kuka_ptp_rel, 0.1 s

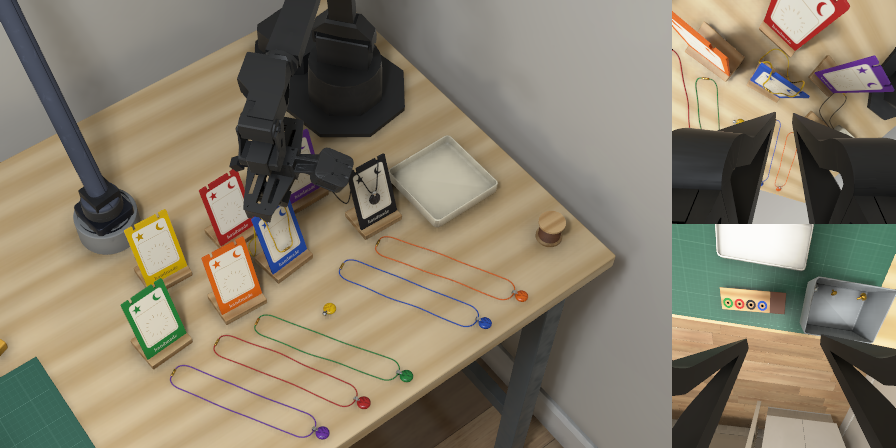R joints 1 -4 99 -1 86 -3, 396 -470 200, -2 -2 -100, -6 100 -2, 66. L joints 60 9 90 -2 92 89, 247 159 167, -6 19 -98, -47 86 20, 15. Camera 1006 -452 1454, -42 40 -81, 70 71 -2

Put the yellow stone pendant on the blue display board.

L: PTP_REL {A1 -1.39, A2 2.17, A3 -2.32, A4 1.13, A5 1.79, A6 1.90}
